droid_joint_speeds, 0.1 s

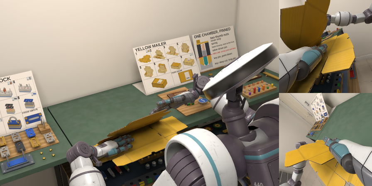R joints 70 37 -25 96 110 -85 34, 656 -103 982, -70 65 -29, 71 63 -30, 33, tips 73 128 92, 38 177 119, 8 187 129. L joints 48 27 -1 104 82 -83 -43, 677 195 819, 5 -42 -91, -41 82 -40, 36, tips 73 -128 92, 38 -177 120, 5 -192 124. Torso joints 380. Base. Camera -561 690 1849, 80 -40 -45, -47 -88 -5

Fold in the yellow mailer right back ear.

[0.29, -0.19, -0.02, -0.48, 0.20, -0.04, 0.44, 0.72, 0.000, 0.000, 0.000, 0.000, 0.000, 0.000, -0.008, 0.010, -0.010, 0.00, 0.00, 0.00, 0.00, 0.00, 0.00, 0.00, 0.82, 0.000, 0.000, 0.000, 0.000, 0.000, 0.000, 0.000, 0.000, 0.000, 0.000, 0.000, 0.000, 0.00]
